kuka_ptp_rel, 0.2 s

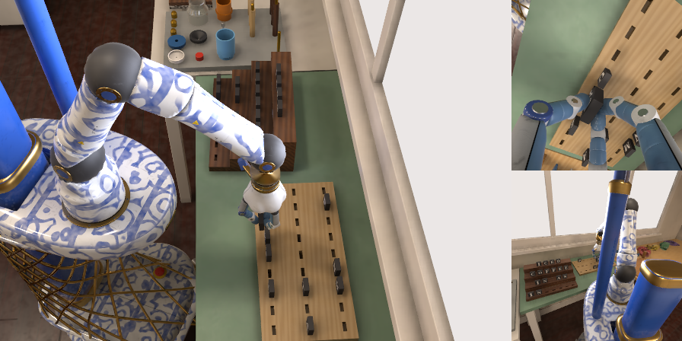R joints 7 22 21 116 -11 44 -1, 454 77 137, 0 0 -100, 93 37 0, 7, tips 0 -17 146, 6 6 144, -6 6 144. Torso joints 518. Base. Camera 638 -535 1218, -19 55 -81, 94 33 1

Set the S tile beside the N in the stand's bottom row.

PTP_REL {A1 -5.37, A2 -2.21, A3 1.37, A4 2.64, A5 0.63, A6 -0.06, A7 6.95}
GRIP(0.0)
SET_index({index_x -1.8, index_y 0.8, index_z -1.0})
